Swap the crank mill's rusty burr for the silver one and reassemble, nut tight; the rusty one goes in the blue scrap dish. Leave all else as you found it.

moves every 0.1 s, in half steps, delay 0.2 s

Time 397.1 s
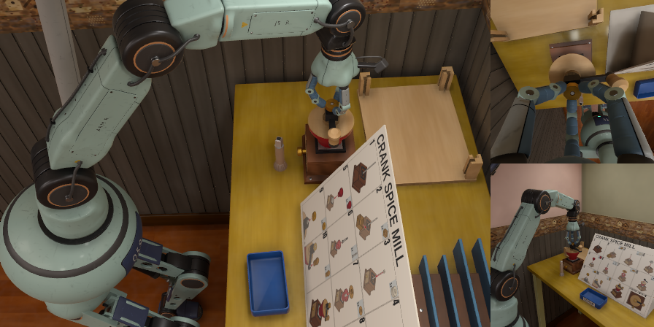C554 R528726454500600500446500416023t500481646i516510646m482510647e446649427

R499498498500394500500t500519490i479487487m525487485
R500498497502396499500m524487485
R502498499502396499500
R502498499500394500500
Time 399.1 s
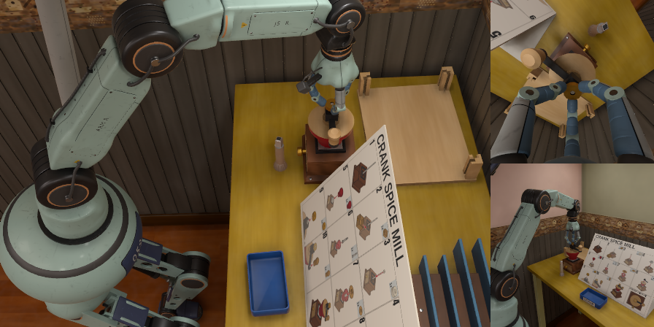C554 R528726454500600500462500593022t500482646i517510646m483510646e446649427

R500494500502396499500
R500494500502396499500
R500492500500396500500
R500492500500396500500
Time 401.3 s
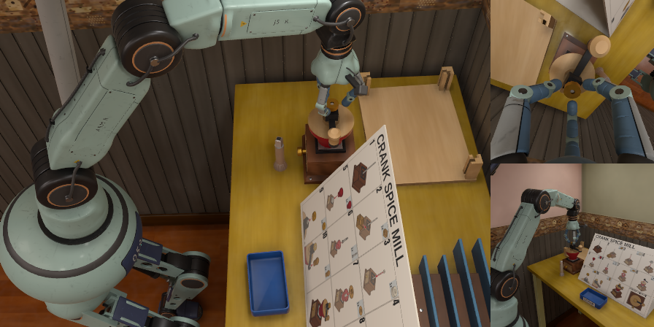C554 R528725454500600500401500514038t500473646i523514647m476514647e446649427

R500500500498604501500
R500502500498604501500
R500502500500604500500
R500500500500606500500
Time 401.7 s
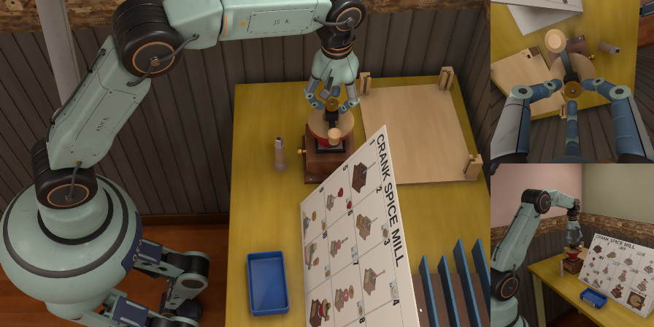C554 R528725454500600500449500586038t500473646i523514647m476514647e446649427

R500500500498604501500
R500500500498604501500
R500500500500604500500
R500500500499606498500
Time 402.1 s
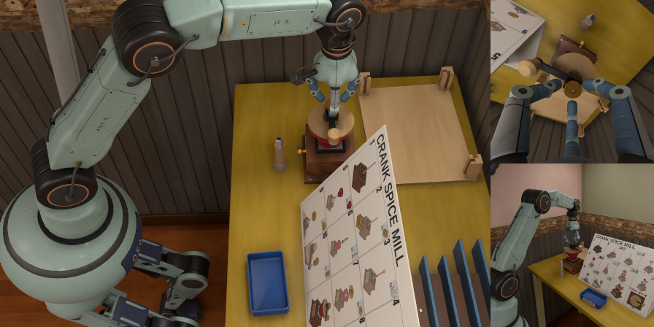C554 R528725454500600500526500597038t500473646i523514647m476514647e446649427

R500500500498604501500
R500502500500604500500
R500502500500604500500
R500500500500604500500
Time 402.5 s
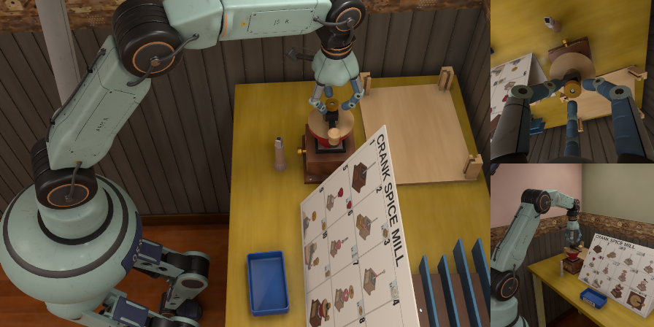C554 R528725454500600500588500548038t500473646i523514647m476514647e446649427

R500500500498606501500
R500500500498604501500
R500502500500604500500
R500502500499604498500
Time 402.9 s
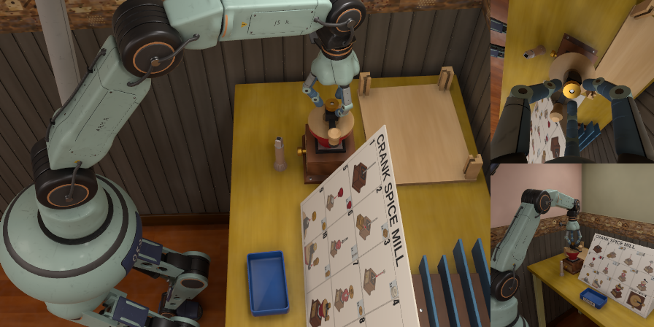C554 R528726454500600500596500471038t500473646i523514647m476514647e446649427

R500500500497604500500
R500500500500604500500
R500500500500604500500
R500500500500604500500
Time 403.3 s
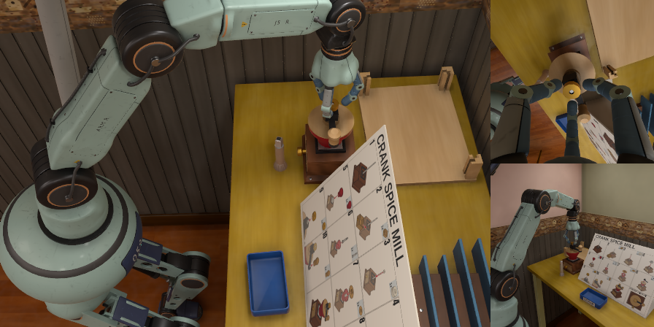C554 R528726454500600500546500411038t500473646i523514647m476514647e446649427

R500502500500604500500
R500502500498606501500
R500500500498606501500
R500500500499604498500
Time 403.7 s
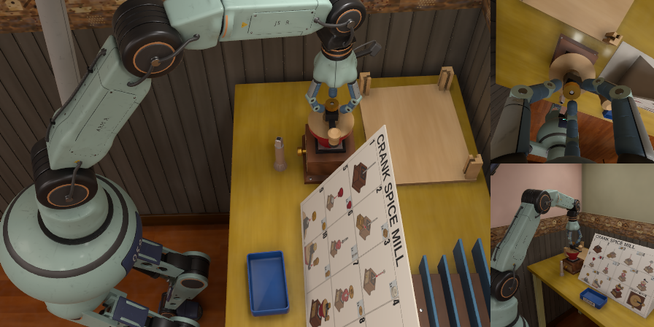C554 R528726454500600500469500405038t500473646i523514647m476514647e447649427

R500500500499596498500
R500500500500558500500
R500500500500520500500
R500500500500504500500
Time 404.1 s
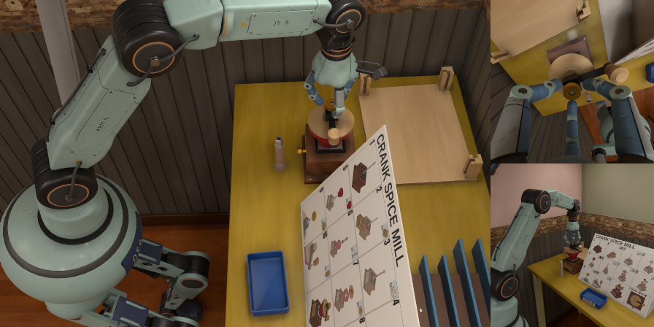C554 R528726454500600500413500450038t500473646i523514647m476514647e446649426

hold
hold
Rt500505500i496497500m505497500
hold
Rt500505500i496497500m505497500
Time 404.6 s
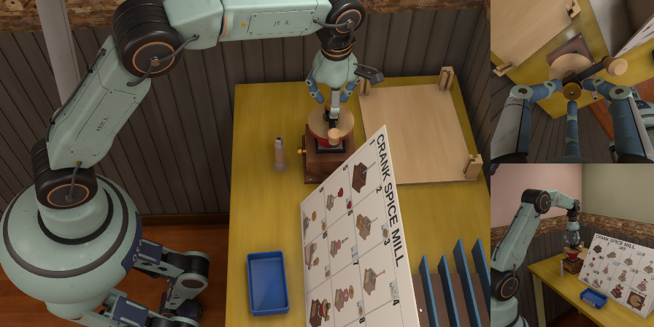C554 R528726454500600500411500454038t500473646i523514647m476514647e446649426

Rt500505500i495498500m505497500
Rt500505500i495498500m501500500
Rt500499500i495498500
Rt500507497i492495496m511494495
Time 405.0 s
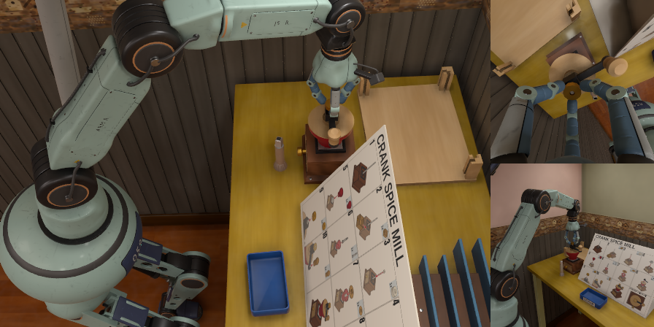C554 R528726454500600500411500454028t500479647i519511647m480511647e446649426

Rt500513494i485491491m519489490
R500500500500492500500t500514493i484490490m520488489
R500500500500456500500i484492491
R500500500500416500500t500513494m518488490
R500498500500398500500m519490490
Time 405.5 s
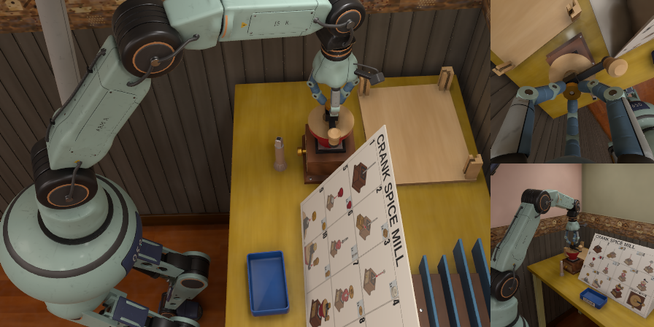C554 R528726454500600500415500447023t500480646i516509646m482510647e446649426

R500498500500396500500t500515493i484488490m522490489
R500498500500396500500t500517492i482487488m524489487
R500498500500394500500t500519491i480486486m526487485
R500498500503394500500i479486486
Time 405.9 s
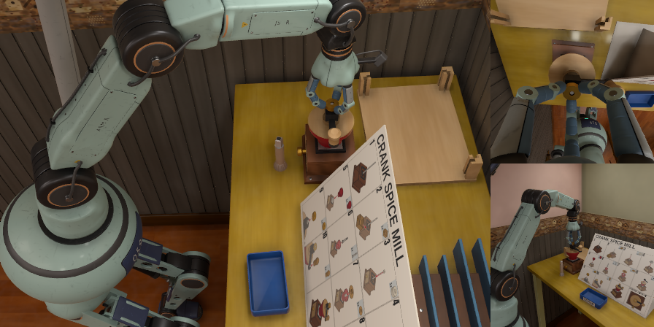C554 R528726454500600500465500406023t500480646i516510646m481509647e446649427

R499498498503396500500
R499498498500396500500
R500498500500396500500
R500498497500394500500
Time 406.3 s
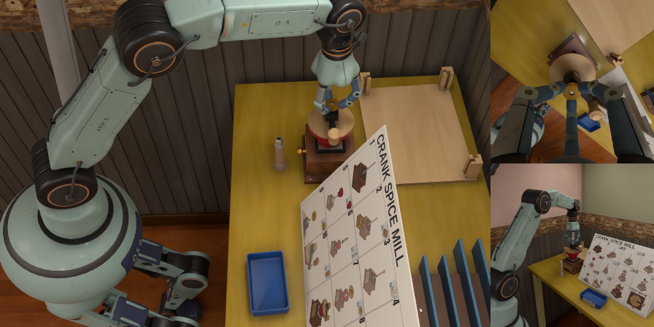C554 R528726454500600500551500414023t500480646i516509646m482509646e446649427

R500498497502396499500
R500498497502396499500
R500498497500396500500
R502498499500394500500t500519490m524488485
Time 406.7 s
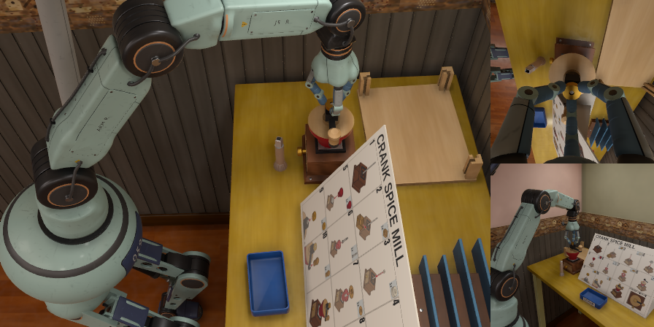C554 R528726454500600500597500477023t500480646i516509646m482509646e446649427

R502498499500394500500
R500498497500396500500
R502498499500394500500
R502498499503396500500
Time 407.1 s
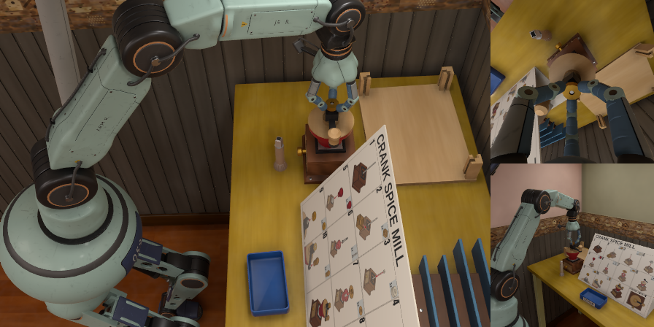C554 R528726454500600500584500554023t500480646i517509646m483509646e446649427

R503498498503396500500
R503498498500396500500
R502496499500394500500
R502496499502396499500
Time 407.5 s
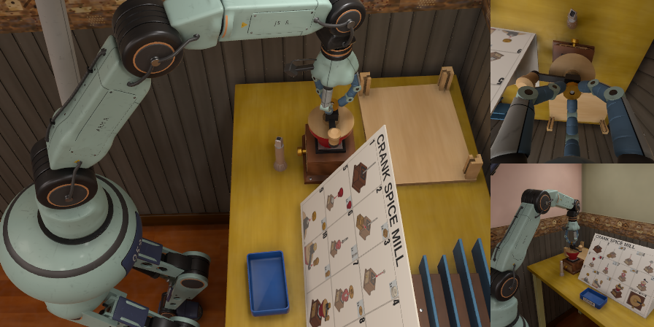C554 R528726454500600500520500598023t500481646i517509646m483510646e446649427

R502496499502396499500
R502494499502396499500
R503494500500394500500
R502494499500396500500
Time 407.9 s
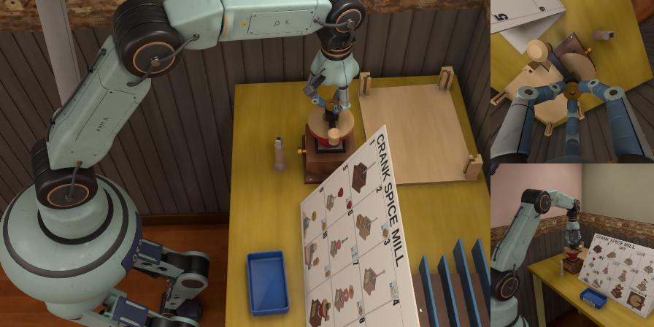C554 R528726454500600500444500583023t500481646i517509646m483510646e446649426

R502492499502394499500
R502492499502396499500
R500492500502404499500i478485485
R500492500502440499500
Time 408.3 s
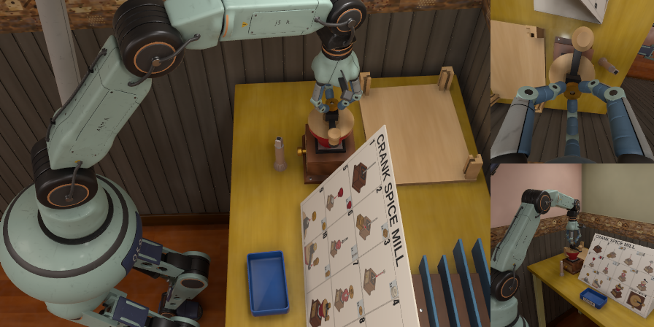C554 R528726454500600500402500518023t500481646i517510646m483510646e446649427

hold
hold
R500492500500500500500
hold
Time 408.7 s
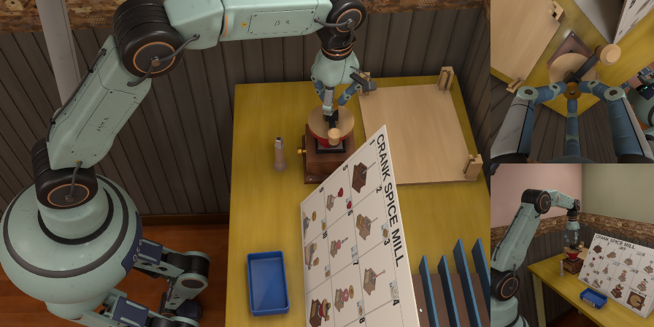C554 R528726454500600500402500481023t500481646i517510646m483510646e446649426

Rt500514494i483488490m518489490
Rt500505498i494496497m507496497
Rt500499500i501500500m499500500
Rt500497500i503501500m498502500
Rt500495499i504502499m496502499
Rt500494500i505503500m495503499
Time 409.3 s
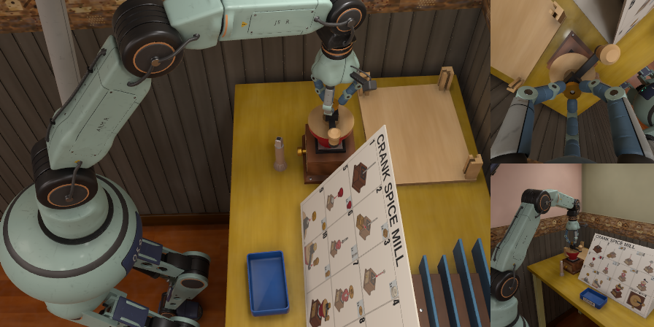C554 R528725454500600500402500481027t500479646i518511647m481511647e446649426

Rm496502499
Rm498501500
R500502500500506500500
R500502500500544500500
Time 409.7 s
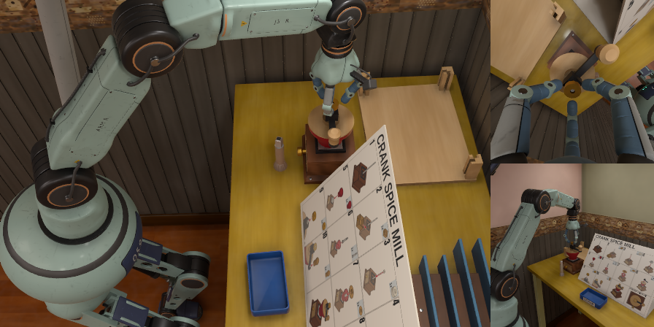C554 R528725454500600500402500481038t500473646i523513647m476514646e446649426

R500500500498584501500
R500500500498602501500
R500502500497604500500
R500500500499604498500
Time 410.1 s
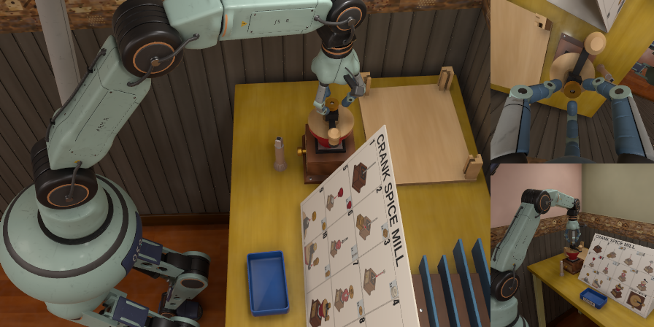C554 R528725454500600500403500524038t500473646i524513647m476514646e446649427

R500500500500604500500
R500500500500606500500
R500502500498604501500
R500500500498602501500
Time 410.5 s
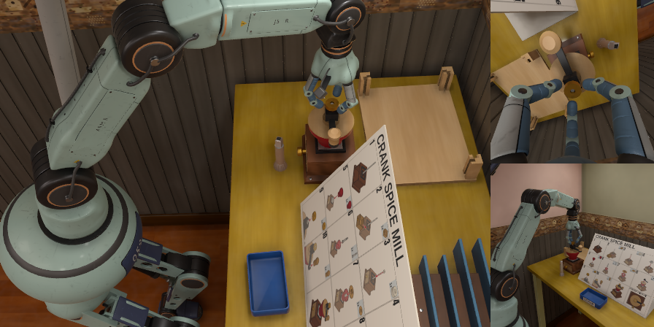C554 R528725454500600500459500591038t500473646i524513647m476514646e446649427

R500500500500604500500
R500502500500606500500
R500502500500604500500
R500500500498604501500
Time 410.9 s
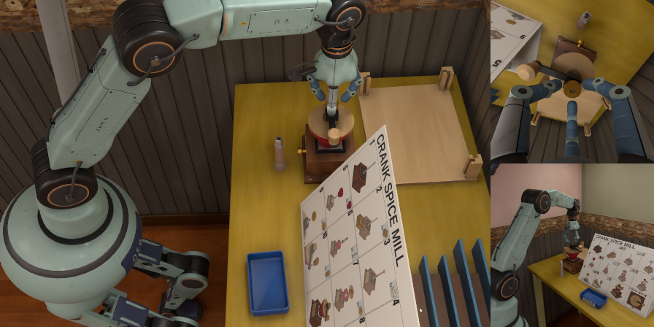C554 R528725454500600500536500593038t500473646i524513647m476514646e446649427

R500500500498606501500
R500500500500604500500
R500500500500606500500
R500500500500606500500
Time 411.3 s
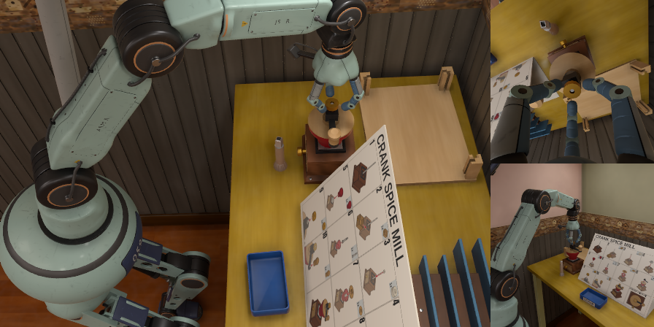C554 R528725454500600500587500549038t500473646i524513647m476514646e446649427

R500502500497606500500
R500502500498606501500
R500500500500604500500
R500500497499604498500
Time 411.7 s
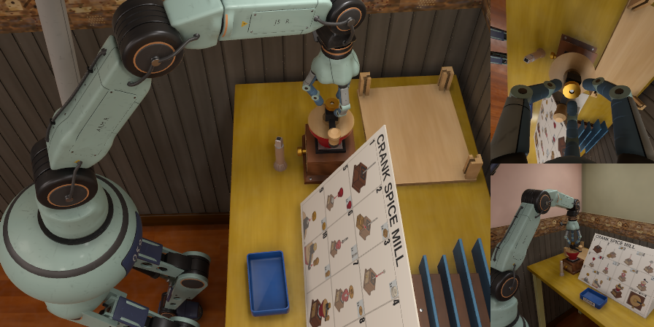C554 R528725454500600500596500471038t500473646i524513647m476514646e446649427

R500500500499604498500
R500500500500604500500
R500502500500604500500
R500502500498604501500
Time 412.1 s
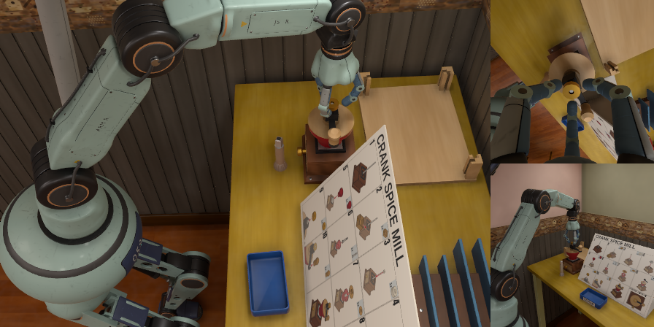C554 R528725454500600500546500411038t500473646i524513647m476514646e446649427

R500500500498606501500
R500500500500604500500
R500500500499604498500
R500500500499604498500
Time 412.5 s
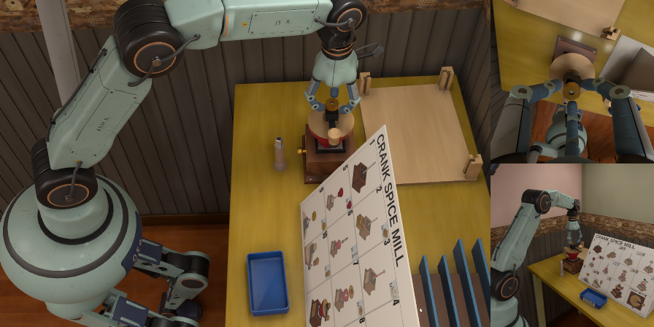C554 R528726454500600500459500409038t500473646i524513647m476514646e446649427

R500502500500598500500
R500500500500562500500
R500500500
hold
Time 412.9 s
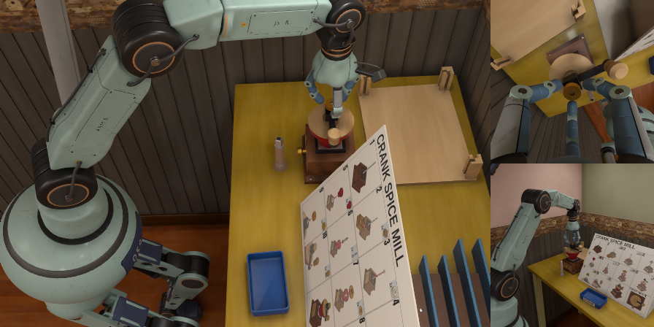C554 R528726454500600500413500451038t500473646i524513647m476514646e446649426

hold
Rt500504500i496498500m504498500
hold
Rt500504500i495498500m504498500
Rt500504500i495497500m504498500
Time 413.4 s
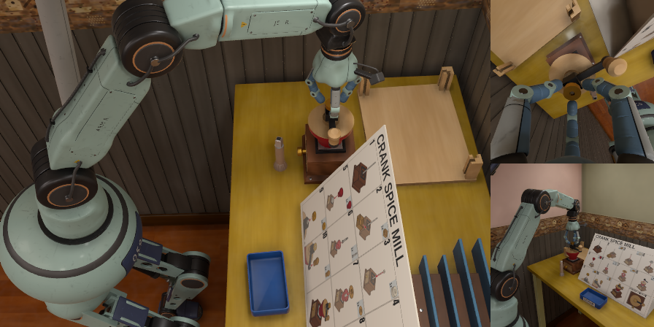C554 R528726454500600500411500453034t500475646i522513647m478513646e446649426

Rt500504500i496497500m504498500
Rt500504501i495497500m499500500
Rt500502499i495497498m505497498
Rt500510495i486492492m514492493
Rt500513493i482490489m519489490
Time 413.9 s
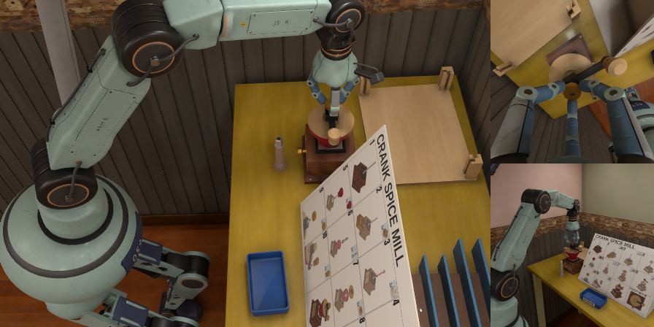C554 R528726454500600500412500453026t500480647i517510648m480511647e446649426

Rt500512494i483490490m518490491
R500500500500494500500
R500498500500456500500
R501498502500416500500t500512494i483490490m518491490
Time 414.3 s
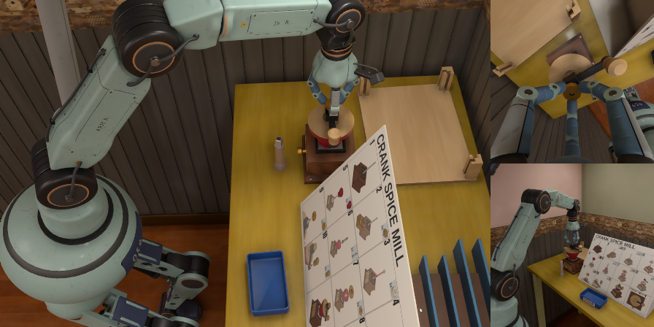C554 R528726454500600500412500452023t500481646i516510646m481510646e446649426

R501500502500398500500
R500498500501396502500t500515493i480488488m521489489
R500498500501396502500t500516492i478487486m523488487
R500500500502396499500t500517491i477487485m523487486
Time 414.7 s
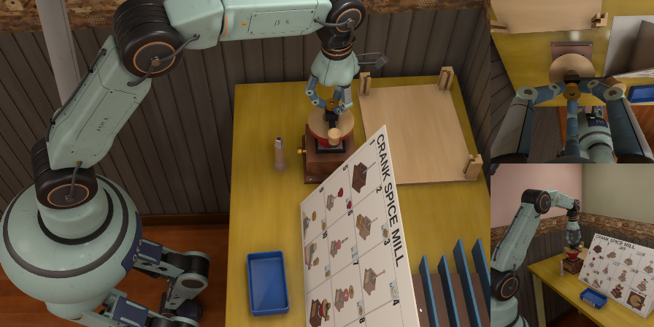C554 R528726454500600500465500406023t500481646i516509646m482511646e446649427

R500500500502394499500
R499500498500394500500
R500500500500396500500
R500500500501396502500
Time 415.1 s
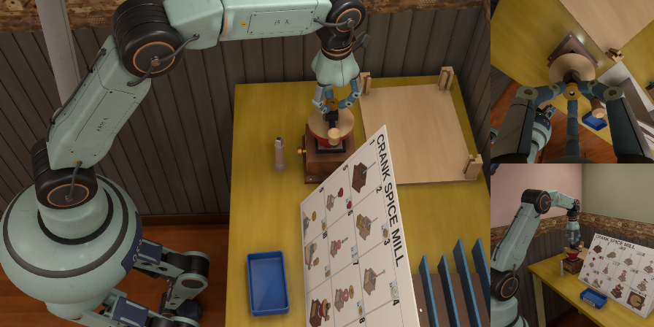C554 R528726454500600500533500406023t500481645i516509646m483511646e446649427

R500498497501396502500
R500500497502396499500
R502500499502396499500i476489485m521487487
R502498499500396500500
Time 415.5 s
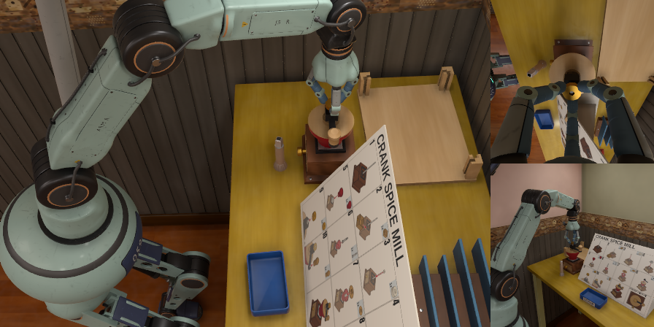C554 R528726454500600500594500467023t500480645i517508646m483510646e446649427

R502498499500394500500
R500500497500394500500
R500500497500396500500
R502500499500394500500
